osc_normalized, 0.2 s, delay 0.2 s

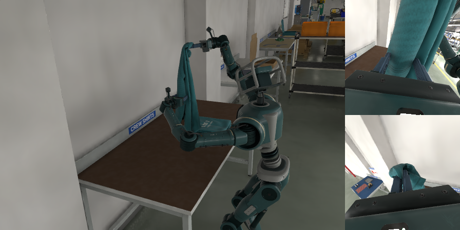R 463 -19 1560, 82 57 -9, 57 -82 -8, 4. L 518 22 1252, -1 -100 0, -100 1 0, 62. Base. Camera -243 1630 1829, 43 -83 -37, -90 -44 -5

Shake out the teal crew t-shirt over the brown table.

[0.000, 0.000, 0.000, 0.000, 0.000, 0.000, 0.89, 0.000, 0.000, 0.000, 0.000, 0.000, 0.000, -0.13, 0.000, 0.000, 0.000]
